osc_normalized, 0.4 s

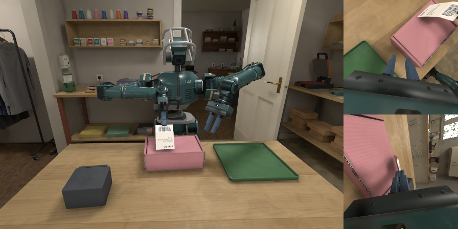R 523 -91 1004, 88 5 -47, 47 1 88, 0. L 538 112 982, 31 -43 -85, -81 -59 0, 26. Base. Camera 1244 -84 1303, -94 4 -33, 4 100 0

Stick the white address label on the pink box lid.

[-0.082, 0.165, -0.011, 0.000, 0.000, 0.000, 1.00, 0.000, 0.000, 0.000, 0.000, 0.000, 0.000, 0.53, 0.000, 0.000, 0.000]
